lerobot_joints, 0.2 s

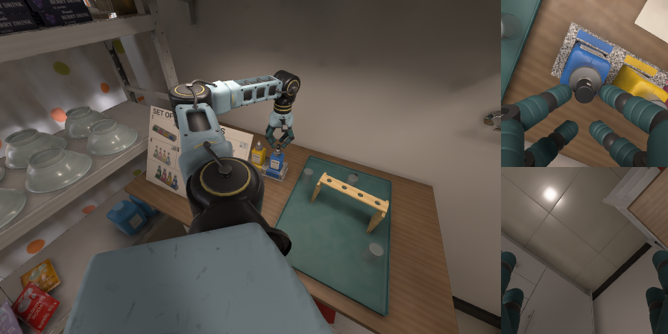R joints 123 31 -108 71 -63 99 128, 536 -188 354, 0 0 -100, 0 100 0, 112, tips 19 -66 131, 19 66 131, -19 66 131, -19 -66 131. L joints 87 105 -91 85 -89 87 148, 303 637 148, 0 -1 -100, -98 21 0, 22, tips 19 20 131, 19 -18 131, -19 -13 131, -19 12 131. Torso joints 717. Base. Head 77 45. Camera 71 82 600, 15 69 -70, 98 -22 0
{"right_j1.pos": 123.4, "right_j2.pos": 30.7, "right_j3.pos": -108.4, "right_j4.pos": 71.0, "right_j5.pos": -63.1, "right_j6.pos": 99.0, "right_j7.pos": 127.8, "right_grip.pos": 100, "right_thumb_x.pos": 18.6, "right_thumb_y.pos": -65.9, "right_thumb_z.pos": 131.1, "right_index_x.pos": 18.6, "right_index_y.pos": 65.7, "right_index_z.pos": 131.2, "right_middle_x.pos": -18.6, "right_middle_y.pos": 65.7, "right_middle_z.pos": 131.2, "right_ring_x.pos": -18.6, "right_ring_y.pos": -65.7, "right_ring_z.pos": 131.2, "left_j1.pos": 87.4, "left_j2.pos": 105.2, "left_j3.pos": -90.9, "left_j4.pos": 85.4, "left_j5.pos": -88.8, "left_j6.pos": 86.8, "left_j7.pos": 147.8, "left_grip.pos": 20, "left_thumb_x.pos": 18.7, "left_thumb_y.pos": 20.1, "left_thumb_z.pos": 130.6, "left_index_x.pos": 18.6, "left_index_y.pos": -18.3, "left_index_z.pos": 130.8, "left_middle_x.pos": -18.6, "left_middle_y.pos": -13.4, "left_middle_z.pos": 130.7, "left_ring_x.pos": -18.6, "left_ring_y.pos": 12.4, "left_ring_z.pos": 130.8, "t1.pos": 717.4, "forward.pos": 0.0, "left.pos": 0.0, "turn_left.pos": 0.0, "pan.pos": 77.5, "tilt.pos": 44.7}

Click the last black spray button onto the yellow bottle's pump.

{"right_j1.pos": 123.4, "right_j2.pos": 30.7, "right_j3.pos": -108.4, "right_j4.pos": 71.0, "right_j5.pos": -63.1, "right_j6.pos": 99.0, "right_j7.pos": 127.8, "right_grip.pos": 100, "right_thumb_x.pos": 18.6, "right_thumb_y.pos": -65.8, "right_thumb_z.pos": 131.2, "right_index_x.pos": 18.6, "right_index_y.pos": 65.7, "right_index_z.pos": 131.2, "right_middle_x.pos": -18.6, "right_middle_y.pos": 65.7, "right_middle_z.pos": 131.2, "right_ring_x.pos": -18.6, "right_ring_y.pos": -65.7, "right_ring_z.pos": 131.2, "left_j1.pos": 87.4, "left_j2.pos": 105.2, "left_j3.pos": -90.9, "left_j4.pos": 85.4, "left_j5.pos": -88.8, "left_j6.pos": 86.8, "left_j7.pos": 147.8, "left_grip.pos": 24, "left_thumb_x.pos": 18.7, "left_thumb_y.pos": 21.9, "left_thumb_z.pos": 130.4, "left_index_x.pos": 18.6, "left_index_y.pos": -21.3, "left_index_z.pos": 130.8, "left_middle_x.pos": -18.6, "left_middle_y.pos": -20.1, "left_middle_z.pos": 130.7, "left_ring_x.pos": -18.6, "left_ring_y.pos": 19.9, "left_ring_z.pos": 130.7, "t1.pos": 717.4, "forward.pos": -0.1, "left.pos": 0.0, "turn_left.pos": 0.0, "pan.pos": 77.5, "tilt.pos": 44.7}
